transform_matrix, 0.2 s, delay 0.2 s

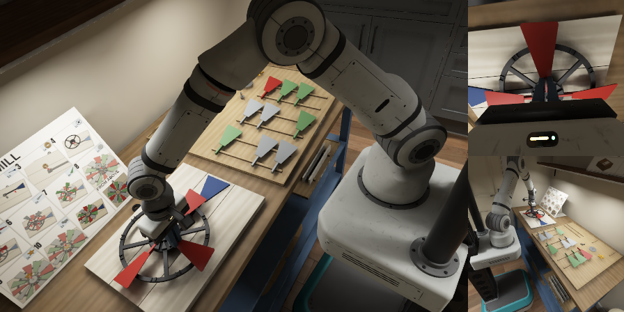R 414 426 67, 0 1 -100, -8 100 1, 5. Base. Camera -30 615 744, 51 -50 -70, -78 -61 -13
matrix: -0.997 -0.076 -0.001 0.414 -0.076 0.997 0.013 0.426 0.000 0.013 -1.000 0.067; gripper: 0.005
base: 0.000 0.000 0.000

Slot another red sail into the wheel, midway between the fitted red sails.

matrix: -0.997 -0.076 -0.002 0.413 -0.076 0.997 0.013 0.426 0.001 0.013 -1.000 0.066; gripper: 0.015
